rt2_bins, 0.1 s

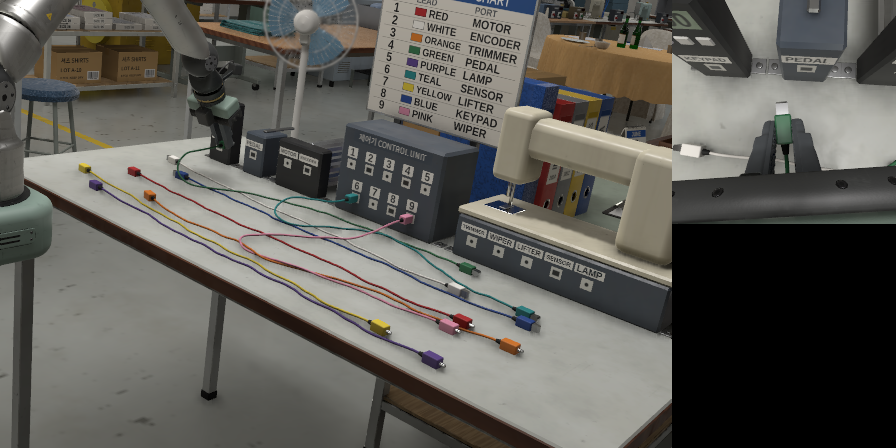R 711 151 885, 49 8 -87, 15 -99 0, 15. Base. Camera -611 -1223 1364, 75 58 -32, 64 -75 14

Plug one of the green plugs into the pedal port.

0 135 124 121 128 129 121 255 128 128 128
